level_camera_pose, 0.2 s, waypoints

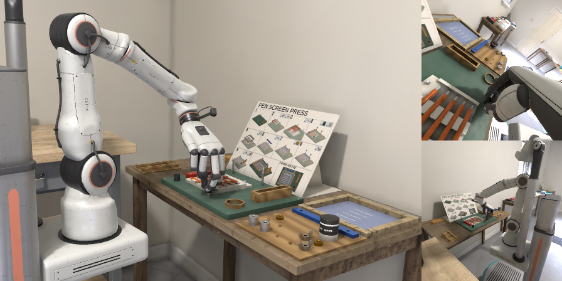R 3 403 1331, 0 100 0, 55 0 -84, 12, tips 21 49 176, 34 83 178, 8 82 178, -14 61 80, -31 60 72. Base. Camera 455, 1 20 98, 100 -3 0
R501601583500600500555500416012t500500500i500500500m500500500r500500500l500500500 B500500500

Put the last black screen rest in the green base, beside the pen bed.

R501604583500600500555500416000t501508498i499494498m500497499l501500500
